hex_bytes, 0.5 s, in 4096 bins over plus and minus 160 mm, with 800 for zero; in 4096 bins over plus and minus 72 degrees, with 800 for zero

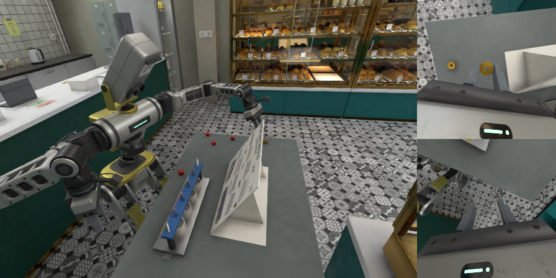R -338 486 387, 0 100 0, 36 0 -93, 49. L 238 522 926, 40 88 -28, -58 1 -81, 29. Base. Camera 1529, -3 52 85, 100 6 0

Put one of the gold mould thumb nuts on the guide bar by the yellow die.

8008008008008008008D0777CE85197697FE90ADF2800800800
